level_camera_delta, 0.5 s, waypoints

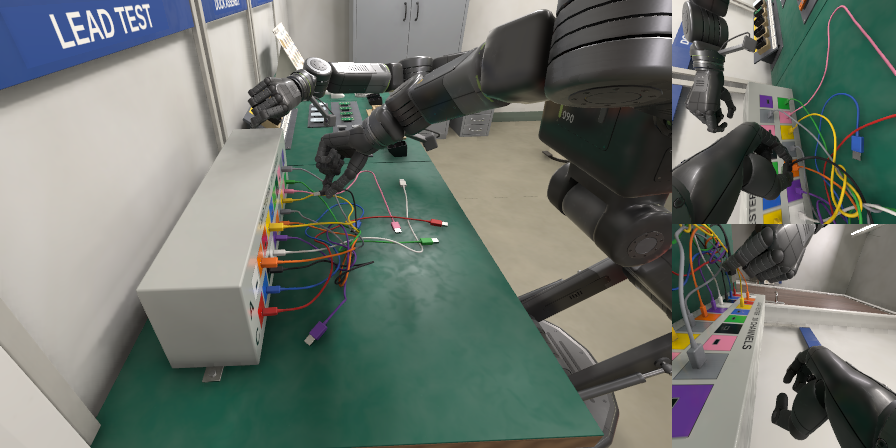R -185 238 715, -83 42 -37, 21 -38 -90, 6, tips 17 32 106, 18 62 108, 6 43 74, -10 40 66, -21 39 59. L -21 326 598, -50 81 -31, 52 0 -85, 2, tips 12 -35 124, 20 -58 126, 7 -45 63, -10 -43 56, -22 -42 51. Base. Camera 431, -1 56 83, 100 2 0

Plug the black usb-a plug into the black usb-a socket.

R500500500500500500499t500499500i500500500m500500500r500500500l500500500 L470505518504534501498t509473488i501526487m500500500r500500500l501500500
